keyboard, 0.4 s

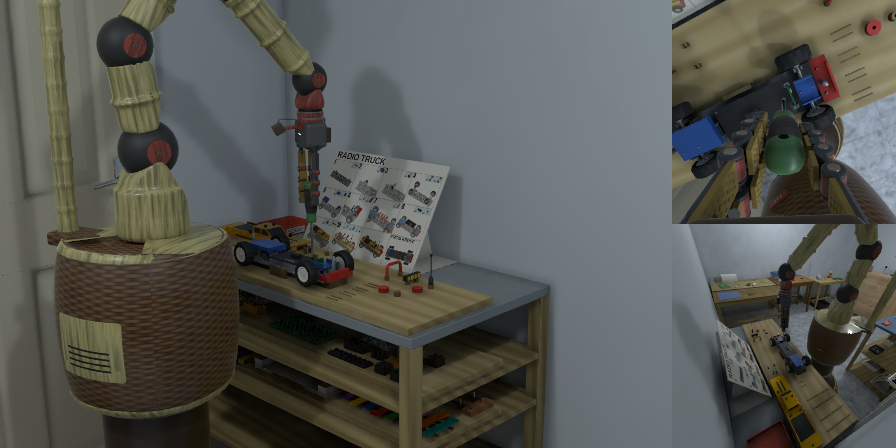R -66 470 2143, 0 100 -1, 36 -1 -93, 31. Camera 697, 0 25 97, 100 1 0

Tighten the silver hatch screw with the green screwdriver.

> a1 e51 x30
